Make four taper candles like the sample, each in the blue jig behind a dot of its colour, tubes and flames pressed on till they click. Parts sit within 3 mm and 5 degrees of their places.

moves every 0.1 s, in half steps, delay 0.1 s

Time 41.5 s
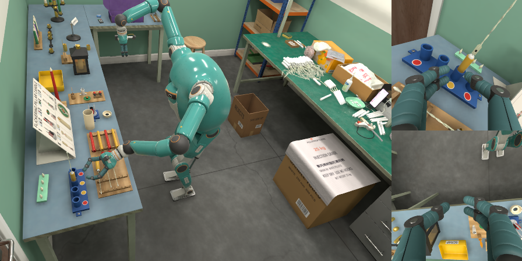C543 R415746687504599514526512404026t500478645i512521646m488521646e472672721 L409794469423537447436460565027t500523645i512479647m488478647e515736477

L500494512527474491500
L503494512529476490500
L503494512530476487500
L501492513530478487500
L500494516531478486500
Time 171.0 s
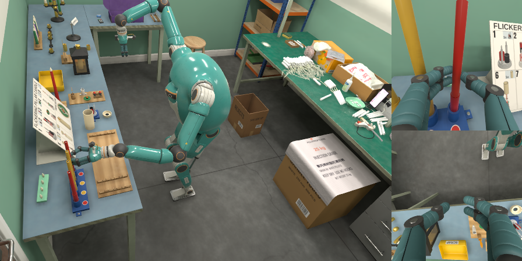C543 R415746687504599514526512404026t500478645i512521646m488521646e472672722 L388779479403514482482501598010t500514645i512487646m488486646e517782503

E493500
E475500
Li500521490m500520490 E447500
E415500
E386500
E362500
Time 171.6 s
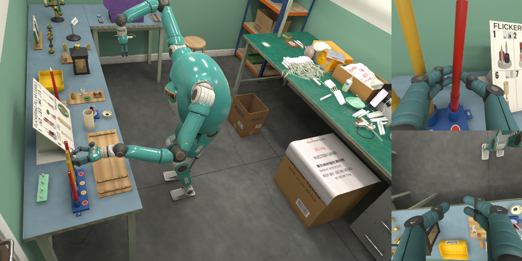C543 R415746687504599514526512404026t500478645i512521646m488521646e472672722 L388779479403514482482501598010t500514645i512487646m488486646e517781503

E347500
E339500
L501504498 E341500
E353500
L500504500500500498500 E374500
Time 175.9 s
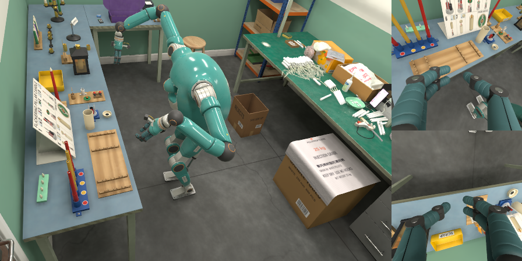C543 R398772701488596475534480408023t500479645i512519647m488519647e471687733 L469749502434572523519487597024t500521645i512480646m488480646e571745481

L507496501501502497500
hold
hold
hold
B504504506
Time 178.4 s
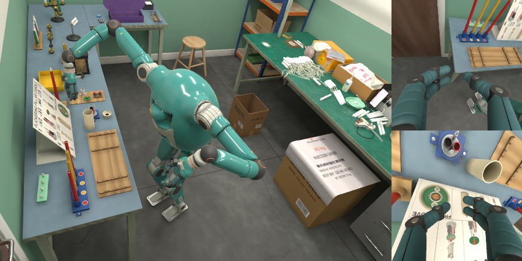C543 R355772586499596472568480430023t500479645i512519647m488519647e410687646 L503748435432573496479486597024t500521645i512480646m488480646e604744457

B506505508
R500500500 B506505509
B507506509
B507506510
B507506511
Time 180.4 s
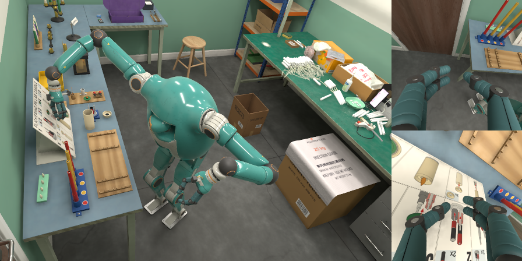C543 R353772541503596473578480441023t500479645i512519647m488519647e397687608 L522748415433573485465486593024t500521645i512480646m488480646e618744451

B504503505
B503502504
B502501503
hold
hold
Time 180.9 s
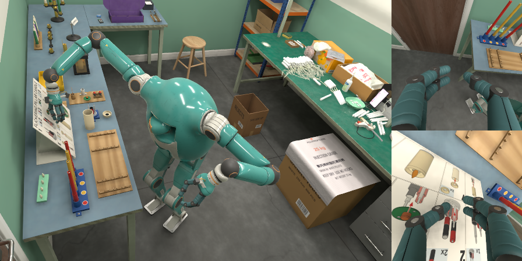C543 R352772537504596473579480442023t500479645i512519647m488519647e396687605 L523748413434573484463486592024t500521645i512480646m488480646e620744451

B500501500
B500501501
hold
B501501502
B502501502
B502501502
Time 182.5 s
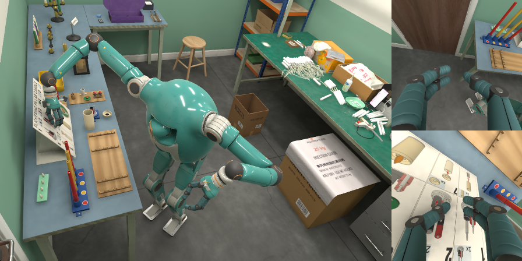C543 R353772528505596473581480445023t500479645i512519647m488519647e394687596 L528748409434573482460486591024t500521645i512480646m488480646e623744450

B504503506
B504503506
B504503506
B504503506
B504504506
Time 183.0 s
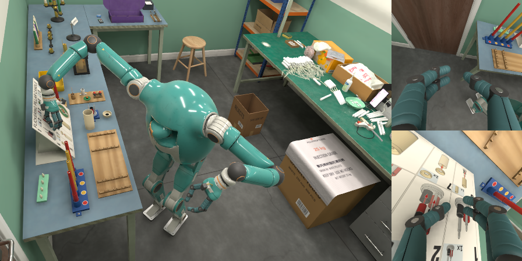C543 R353772523505596473582480446023t500480645i512519647m488519647e393687592 L530748407435573481459486590024t500521645i512480646m488480646e624744450

B505504506
B505504506
B504503506
Rt500499501 B504503506
B504503506
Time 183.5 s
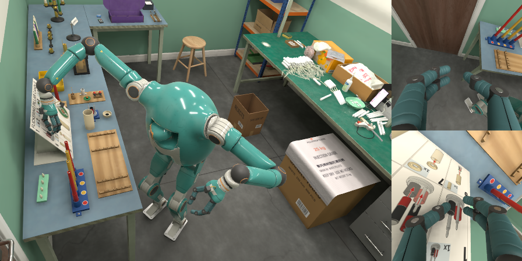C543 R354772516506596473583481448023t500480645i512519647m488519647e392687586 L533748404435573480457486589024t500521645i512480646m488480646e627744449

B504504506
B504504506
B504503506
Rt500498500 B504503505
B504503505
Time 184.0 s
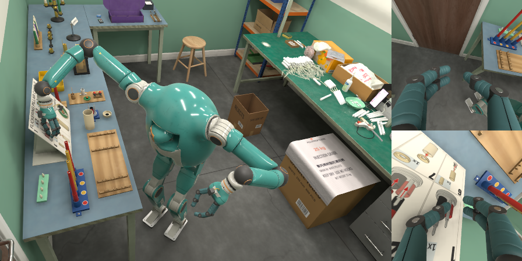C543 R355772509506596473584481450022t500480646i512519647m488519647e392687581 L537748402435573478455486588024t500521645i512480646m488480646e629744449

B504503505
B504503505
B503503505
B503502504
B503502504
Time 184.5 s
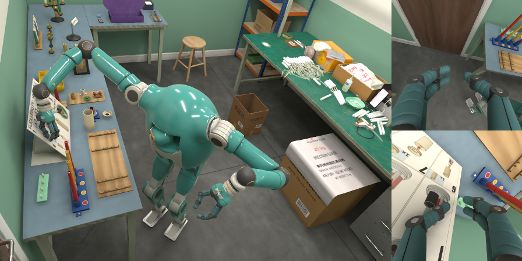C543 R356772504507596473585480452023t500479645i512519647m488519647e391687576 L539748400436573477453486587024t500521645i512480646m488480646e631744448

B503502504
B502502504
B502502503
B502501502
B501501502
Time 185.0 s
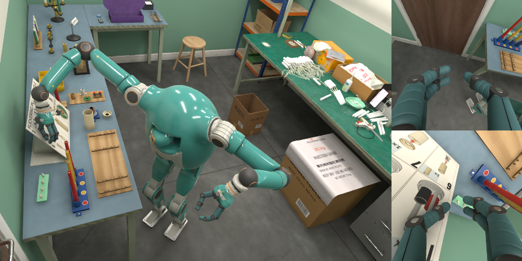C543 R356772500507596473586481453023t500479645i512519647m488519647e390687572 L541748399436573476452486587024t500521645i512480646m488480646e632744448

B501501502
hold
Rt500501500 B501501501
Rt500501500
hold
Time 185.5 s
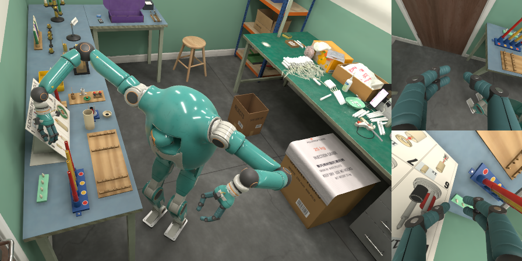C543 R356772498507596473586480453024t500478646i512519647m488519647e390687571 L542748398436573476451486586024t500521645i512480646m488480646e633744448

B501500501
B502501503
B503503505
B504504506
B506505508
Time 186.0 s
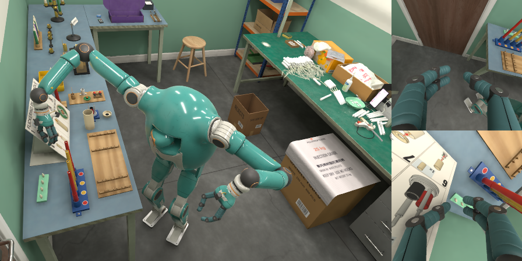C543 R357772495508596473587480454023t500480645i512519647m488519647e390687568 L544748397437573475450487586024t500521645i512480646m488480646e634744448

B507505509
B507506510
B507506511
B508506511
B508506511
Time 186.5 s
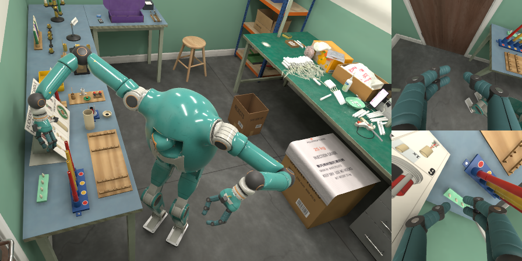C543 R359772486508596474588481457023t500480646i512519647m488519647e389687560 L549748394438573473448486584024t500521645i512480646m488480646e637744448

B508507511
B507506511
B507506510
B506505509
B505504507
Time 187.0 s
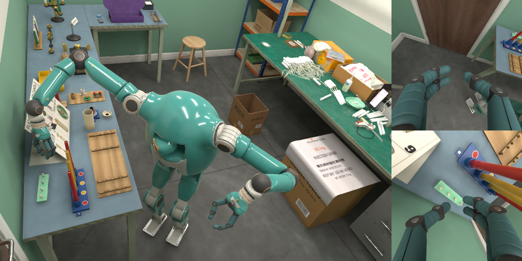C543 R361772474510596474590480461023t500480646i512519647m488519647e389687550 L555748390439573470444486582024t500521645i512480646m488480646e641744448

B504503506
B503502504
hold
hold
hold
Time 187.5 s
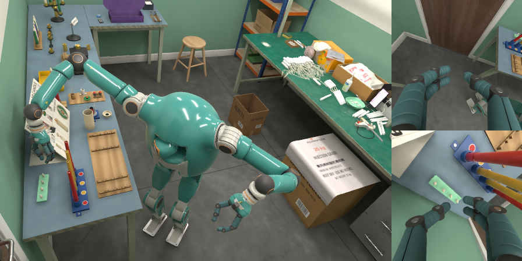C543 R362772469510596474591480462023t500480646i512519647m488519647e389687545 L558748388439573469443486581024t500521645i512480646m488480646e642744448

hold
hold
R499504491
R499508480502502501500
R498518465505504504500
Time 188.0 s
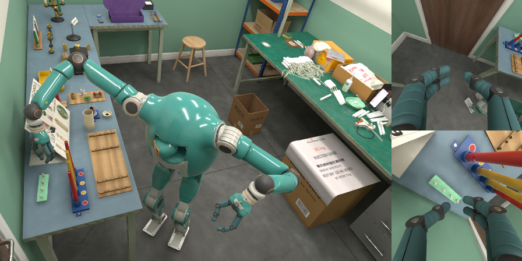C543 R362773469510596474591480462023t500480646i512519647m488519647e388688545 L558748388439573469443486581024t500521645i512480646m488480646e642744448

R498526448507504505500
R497534428507504505500
R495538415508506507500
R495542409510508508500
R496544413510508508500
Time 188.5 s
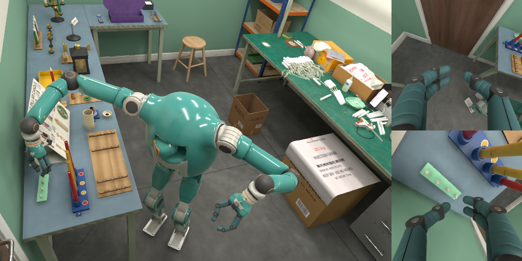C543 R362780453506598480590486458023t500480646i512519647m488519647e379712536 L557748389439573469443487581024t500521645i512480646m488480646e642744448

R500550436506504507500
R501552464502502505500
R499542485
R500526496
R500514500
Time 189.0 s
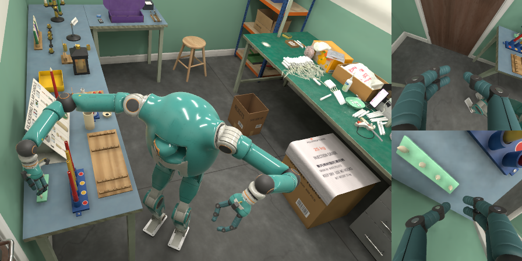C543 R361792439501599485588492454023t500480646i512520647m488520647e378729520 L558748389439573469443487581024t500521645i512480646m488480646e642744448

hold
hold
hold
hold
R496508505
R495520509502500501500
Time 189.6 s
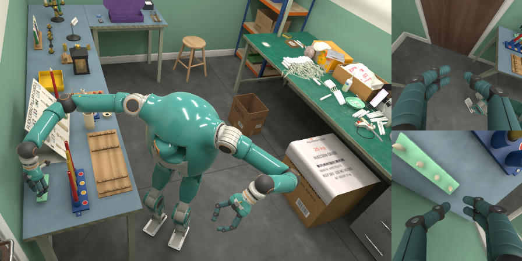C543 R361794439500599484589492454023t500480646i512520647m488520647e378730520 L558748388439573469443486581024t500521645i512480646m488480646e642744448

R491534512
R491544512
R495548509
R499546504
R498534499
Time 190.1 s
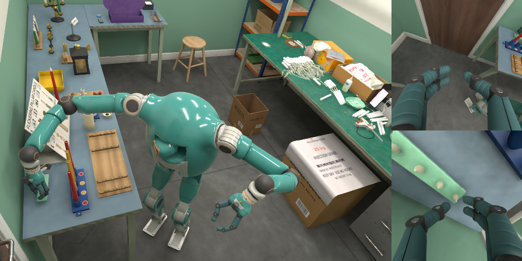C543 R359805442500599485589493454023t500480646i512520647m488520647e378733521 L558748389439573469443486581024t500521645i512480646m488480646e642744448

R500526500
R500514500
hold
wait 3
R500498500t500505500i500495500m500495500
R498498499
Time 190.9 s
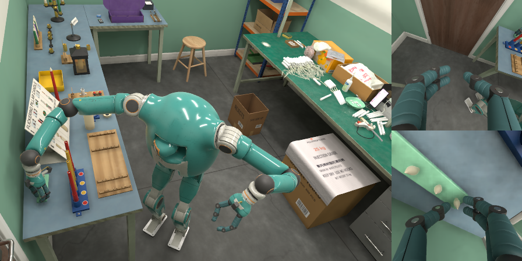C543 R359809442500599485589493454023t500480646i512519647m488519647e378736521 L558748388439573469443486581024t500521645i512480646m488480646e642744448

R498498499t500505500i500495500m500495500
Rt500505500i500494500m500494500
Rt500505500i500495500m500495500
Rt500505500i500494500m500494500
Rt500505500i500494500m500494500
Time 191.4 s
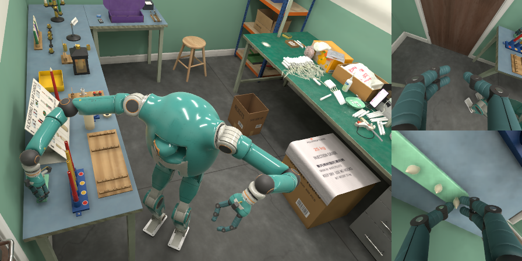C543 R359809441500599485589493454007t500488646i512512647m488511647e378736520 L558748388439573469443486581024t500521645i512480646m488480646e642744448

Rt500500499i500499500m500494500
Rt500502499i500496498m500499499
Rt500506497i500493497m500498498
Rt500510496i500491496m500496497
Rt500510496i500490496m500495498
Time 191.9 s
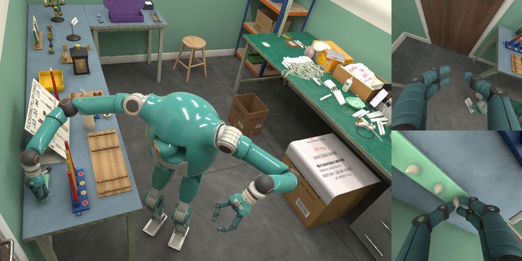C543 R359809442500599485589493454003t500489645i512511647m488506646e378736520 L558748388439573469443486581024t500521645i512480646m488480646e642744448

hold
Ri500489495
R500498500
R500490500
R500476500
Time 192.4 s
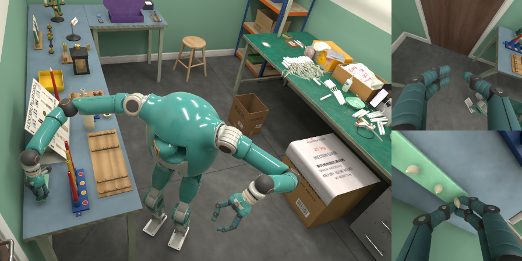C543 R359809442500599485589493454000t500491645i512512647m488502644e378736521 L558748388439573469443486581024t500521645i512480646m488480646e642744448

R503456499501500498500
R509438499499500497500
R521420495495498496500
R532408488492496493500
R539402487493496491500
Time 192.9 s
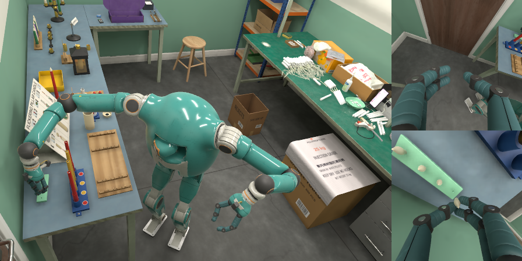C543 R361796441502599484589491454000t500491645i512512647m488502644e378729522 L558748388439573469443486581024t500521645i512480646m488480646e642744448

R543402486493496491500
R548402486493496491500
R550404486495496492500
R554406488496498494500
R558410492
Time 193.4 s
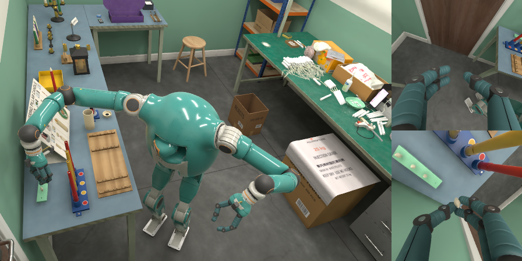C543 R375767436510597477589481459000t500491645i512512647m488502644e377718523 L558748389439573469443486581024t500521645i512480646m488480646e642744448

R564414494501500503500
R568414495506500507500
R572418497510500508500
R572426497512502509500
R563450498509502510500
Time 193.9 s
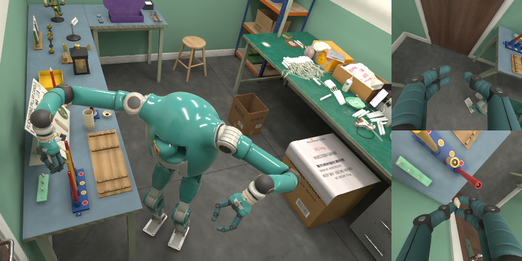C543 R390746435507598480590485458000t500491645i512512647m488502644e378714517 L558748389439573469443487581024t500521645i512480646m488480646e642744448

R549476499508502507500e505480468
R528502500e503480492
R509516499
R500516500500500500500
hold
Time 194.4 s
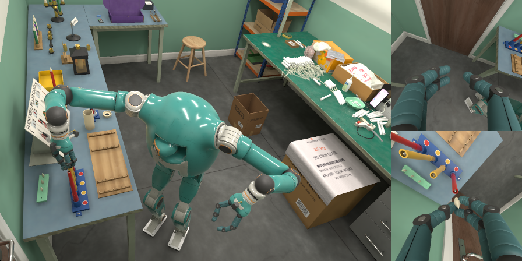C543 R401740435501599485590492456000t500491645i512512647m488502644e379710509 L558748389439573469443486581024t500521645i512480646m488480646e642744448

Rt500507497i500488495
hold
hold
R499504502501500498500
R499508502500500496500
R499512502500500494500
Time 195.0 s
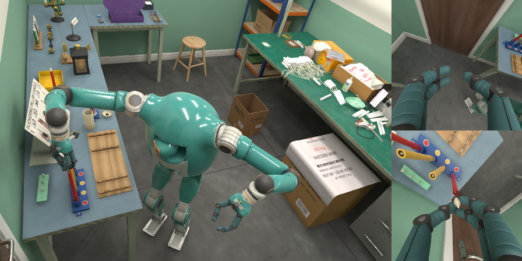C543 R401742435502599485589492456000t500491645i512512647m488502644e378710510 L558748388439573469443486581024t500521645i512480646m488480646e642744448

R500516504500500494500
R501516503500500494500
R501516503502500494500
R500516500
R500516500
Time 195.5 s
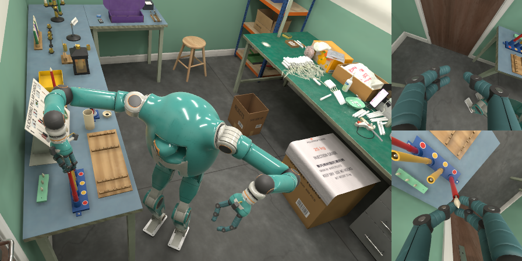C543 R401746436507599486589487456000t500491645i512512647m488502644e378711512 L558748389439573469443486581024t500521645i512480646m488480646e642744448

R500516500
R500514500
R500512500
R500510500
R500510500
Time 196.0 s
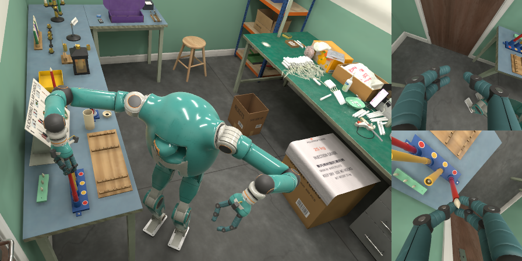C543 R401749436507599486589487456000t500491645i512512647m488502644e378713513 L558748389439573469443486581024t500521645i512480646m488480646e642744448

R500510500
R500512500
R500510500t500506498
R499504502
R499500502
R500500500
hold
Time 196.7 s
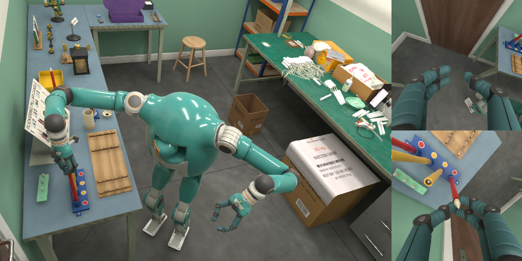C543 R401749436507599486589487456000t500491645i512512647m488502644e378713513 L558748388439573469443486581024t500521645i512480646m488480646e642744448

hold
Rt500505498i500490496
Rt500502500i500497499
Rt500499500i500501500m500501500
Rt500498500i500502500m500503500
Rt500496500i500503500m500504500
Rt500495500i500504500m500505501
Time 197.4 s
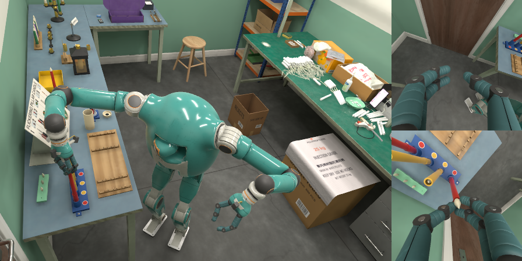C543 R401749436507599486589487456001t500490645i512514647m488503644e378713513 L558748389439573469443486581024t500521645i512480646m488480646e642744448

Rt500490500i500508499m500513501
Rt500492500i500505499m500512501
Rt500495500m500510501
Ri500500501m500506501
R498498499i500499500m500503501
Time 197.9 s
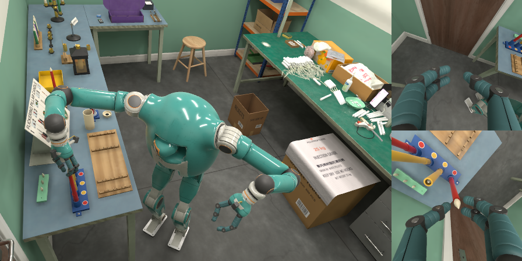C543 R401749436507599486589487456021t500480645i512520646m488516645e378713513 L558748388439573469443486581024t500521645i512480646m488480646e642744448

R498490499m500502501
R499478502
R497460503498500499500
R484452509499502497500
R456476522497506490500
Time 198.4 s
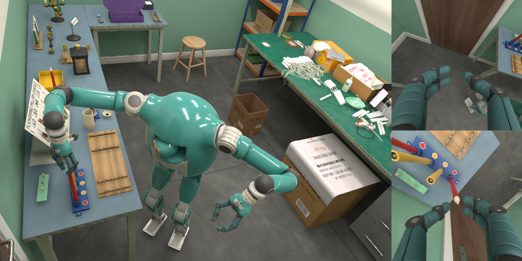C543 R401745436508599486589487456023t500480645i512519646m488519647e378711512 L558748388439573469443486581024t500521645i512480646m488480646e642744448

R428512533496510488500
R419548534496510492500
R426568528499506497500
R435580521501504503500
R436584517502502507500
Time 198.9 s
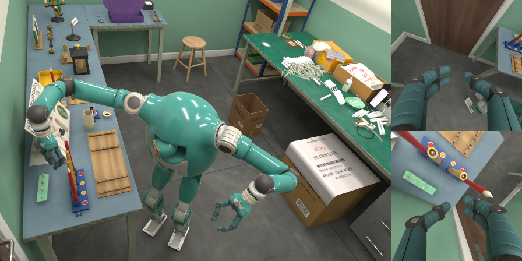C543 R385750443513598483585480450022t500480645i512519646m488519647e378709526 L557748389439573469443486581024t500521645i512480646m488480646e642744448

R438586518501500509500
R438586518501500509500
R441586516501502509500
R441586515501502509500
R444586513500500511500
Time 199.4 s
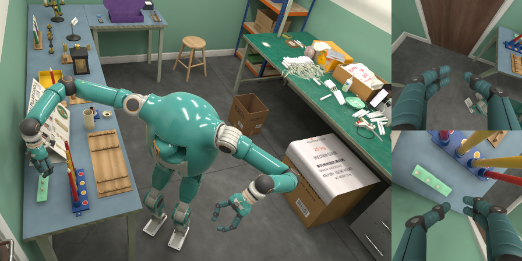C543 R366775449505599484585487449022t500480645i512519646m488519647e378713531 L558748389439573469443486581024t500521645i512480646m488480646e642744448

R448586513501500509500
R462578511500500506500
R479566505500500504500
R490548503
R498530499
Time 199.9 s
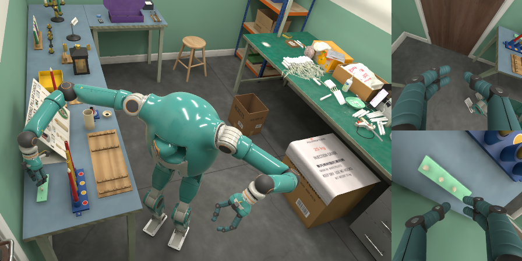C543 R356794451500599485586492449022t500480645i512519646m488519647e377720530 L557748389439573469443486581024t500521645i512480646m488480646e642744448

R500512500
hold
hold
hold
hold
R500506500
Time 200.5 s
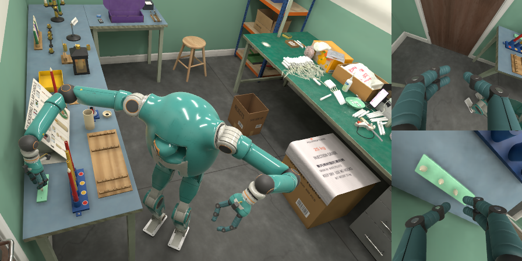C543 R356798451499599485586493449022t500480645i512519646m488519647e377722529 L558748388439573469443486581024t500521645i512480646m488480646e642744448

R500514500e500498496
R502526501e500504496
R502532501
R502538501
R500534500498502499500
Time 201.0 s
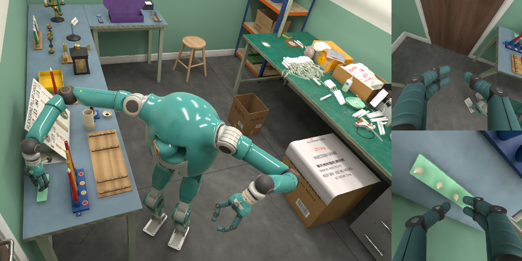C543 R356804452500599485586493449022t500480645i512519646m488519647e377723529 L558748388439573469443486581024t500521645i512480646m488480646e642744448

R500526500
R500518500500500500500
R500508500
R500504500
hold
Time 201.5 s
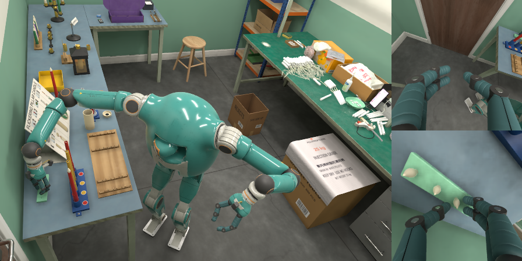C543 R356809452500599485586492449022t500480645i512519646m488519647e377727528 L558748388439573469443486581024t500521645i512480646m488480646e642744448

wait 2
Rt500504500i500496500m500495500
hold
Rt500504500i500496500m500495500
Rt500504500i500495500m500495500
Rt500504500m500495500
Rt500504500i500495500m500495500
